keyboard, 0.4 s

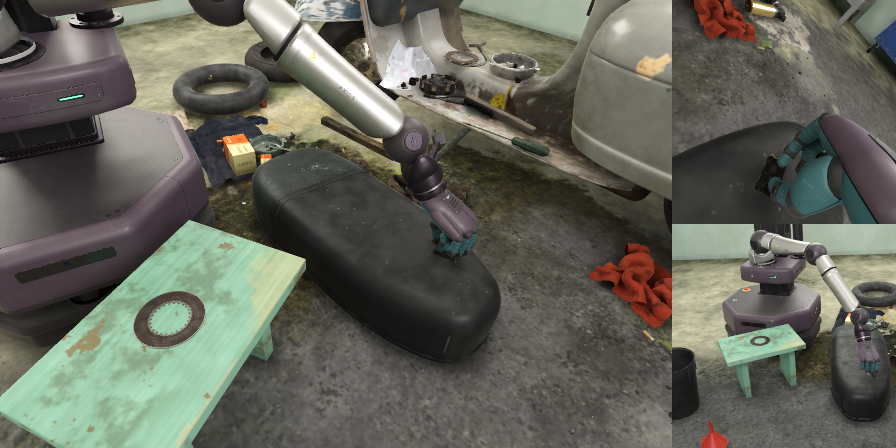R 225 564 566, -1 100 1, 86 1 -52, 4, tips 16 34 123, 16 63 124, 7 43 73, -10 40 64, -21 39 58. Camera 717, 2 66 75, 100 -2 0

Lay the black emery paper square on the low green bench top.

> f1 x4 thumb -1 -7 2 index -2 5 2 middle 0 0 -2 ring 0 0 -2 little 0 0 -2
